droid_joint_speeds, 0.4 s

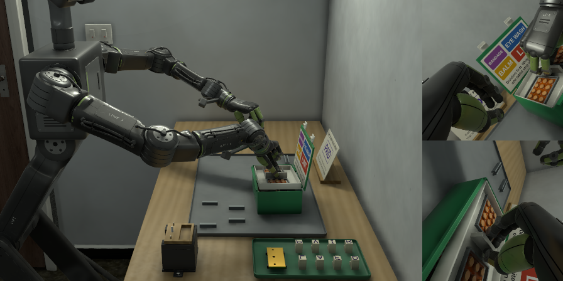R joints 64 12 -67 53 81 -44 -75, 660 2 96, 52 1 -85, -2 100 0, 4, tips 15 37 123, 24 56 125, 6 58 125, -10 43 56, -22 42 51. L joints 74 55 -92 98 27 -16 55, 601 169 175, 42 -26 -87, -73 46 -50, 6, tips 15 -36 125, 24 -57 125, 6 -57 125, -10 -40 66, -22 -39 59. Torso joints 447. Base. Camera 517 -1500 778, -4 93 -35, 100 3 -2

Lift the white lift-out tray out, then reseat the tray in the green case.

[0.03, 0.02, 0.01, 0.04, -0.01, -0.04, 0.05, 1.00, 0.000, 0.004, -0.001, 0.002, -0.003, -0.001, -0.002, -0.006, -0.002, 0.000, 0.000, 0.000, 0.000, 0.000, 0.000, 0.00, 0.00, 0.00, 0.00, 0.00, 0.00, 0.00, 0.94, 0.000, 0.000, 0.000, 0.000, 0.000, 0.000, 0.000, 0.000, 0.000, 0.000, 0.000, 0.000, 0.000, 0.000, 0.000, 0.000, 0.000, 0.000, 0.000]
